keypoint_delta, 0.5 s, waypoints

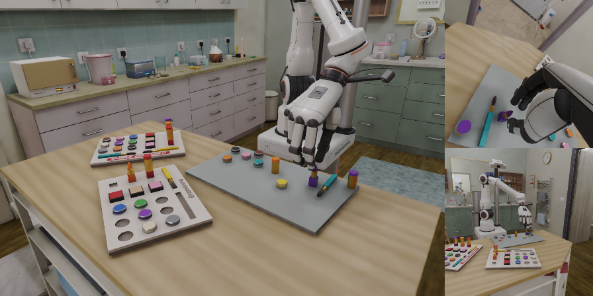R 221 334 672, 0 100 0, -78 0 -62, 27, tips 21 42 176, 34 91 178, 9 90 178, -14 57 93, -31 56 84. Base. Camera 421, -1 40 91, 100 3 0

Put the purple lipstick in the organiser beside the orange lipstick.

R501547501490500491509500507t500509500i500495500m500496500r500500499l500500500 B500500500
